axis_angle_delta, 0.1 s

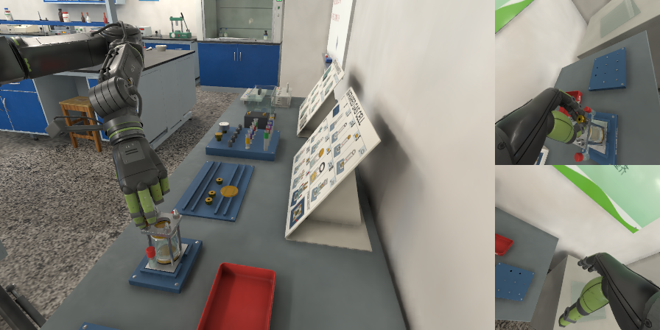R 502 -148 423, 0 0 -100, 100 0 0, 96, tips 15 -12 123, 21 106 124, 4 106 125, -13 107 122, -28 104 102. L 443 234 134, 12 4 -99, -80 59 -8, 10, tips 16 -34 124, 24 -60 126, 6 -59 125, -10 -43 56, -22 -41 51. Base. Camera 787 -55 467, -38 79 -48, 90 44 1

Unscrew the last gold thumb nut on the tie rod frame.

right position: 0.0 0.0 0.0; rotation: 0.98 -0.18 -0.11 0.1
left position: 0.0 -0.1 0.0; rotation: -0.01 -0.02 1.00 16.5; gripper: 0.0; thumb: 0.2 -1.5 -0.5; index: -0.2 0.9 -0.3; middle: 0.0 0.8 -0.4; ring: 0.0 0.0 0.0; little: 0.0 0.0 0.0
base: 0.0 0.0 0.0
